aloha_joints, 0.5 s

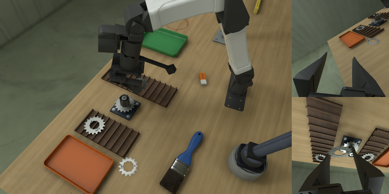R joints 30 26 77 67 94 11, 400 -110 100, 20 3 -98, -31 95 -3, 68. L joints -62 -13 160 22 15 67, 282 344 108, 88 -41 -26, -48 -69 -55, 75. Camera 188 340 665, 23 -57 -79, -93 -37 -1
[-1.081, -0.229, 2.793, 0.378, 0.265, 1.176, 1.00, 0.519, 0.446, 1.344, 1.166, 1.642, 0.193, 0.91]

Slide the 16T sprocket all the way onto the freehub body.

[-1.081, -0.229, 2.793, 0.378, 0.265, 1.176, 1.00, 0.513, 0.500, 1.242, 1.205, 1.514, -0.119, 0.85]
